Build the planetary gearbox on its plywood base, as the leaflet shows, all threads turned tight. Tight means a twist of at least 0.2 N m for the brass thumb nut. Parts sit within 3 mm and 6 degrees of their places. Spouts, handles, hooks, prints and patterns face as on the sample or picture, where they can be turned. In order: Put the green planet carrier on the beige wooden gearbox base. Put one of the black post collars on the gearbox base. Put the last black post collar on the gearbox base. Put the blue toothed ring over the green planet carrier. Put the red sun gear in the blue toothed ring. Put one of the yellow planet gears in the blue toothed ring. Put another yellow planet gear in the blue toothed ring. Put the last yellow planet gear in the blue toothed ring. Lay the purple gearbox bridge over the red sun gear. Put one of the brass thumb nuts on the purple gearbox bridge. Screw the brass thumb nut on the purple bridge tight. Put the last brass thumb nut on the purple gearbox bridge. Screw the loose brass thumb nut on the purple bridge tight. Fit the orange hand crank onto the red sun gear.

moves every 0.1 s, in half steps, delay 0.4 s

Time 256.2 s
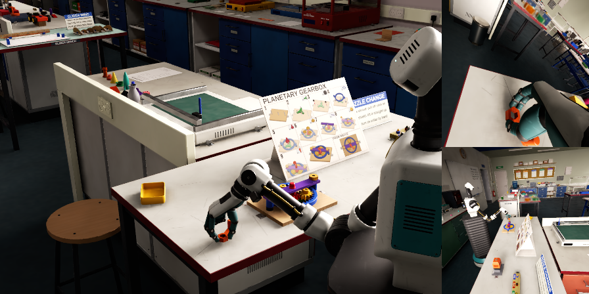C523 R497715592500600500400500493024t515527624i524566626m506566625r490541557l479541552e580698554

R545470542501538498500r500502499
R545470542500538500500
R545470542502538501500
R547472543502538501500
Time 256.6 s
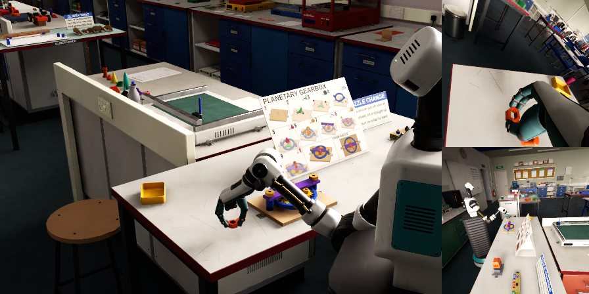C523 R507708601500600500402500520024t515527624i524566625m506566625r490542556l478542551e586699558

R547472543502538501500
R547474543500538500500
R547474543501538498500
R548474545503538499500
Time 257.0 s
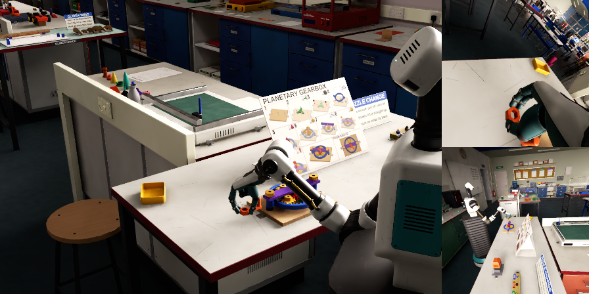C523 R515703609500600500410500543024t516527624i524566625m506566625r490543556l478542551e592700564

R548478547502538501500
R549482548502538501500
R549484548502538501500
R549486548500538500500
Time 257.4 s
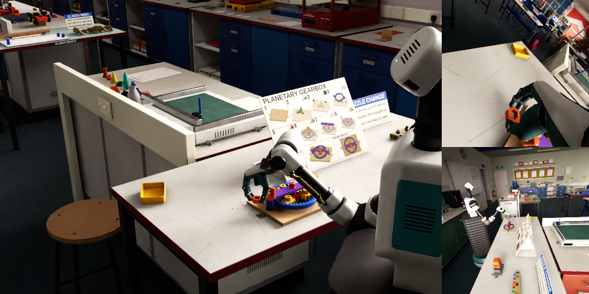C523 R526698620500600501427499568024t516527624i524566625m506566625r490543556l478542551e599698571

R551490549501538498500
R553494551501538498500
R553498551500538500500
R549500548500536500500
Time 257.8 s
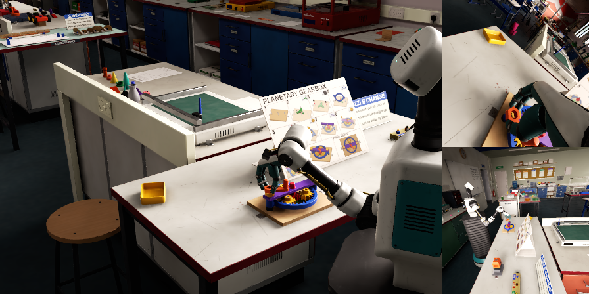C523 R537696631499600501449499586024t516527624i524566625m506566625r490543556l478542551e607695580

R546504545500532500500
R537502535500526500500
R530502529498522499500
R521500520498514499500
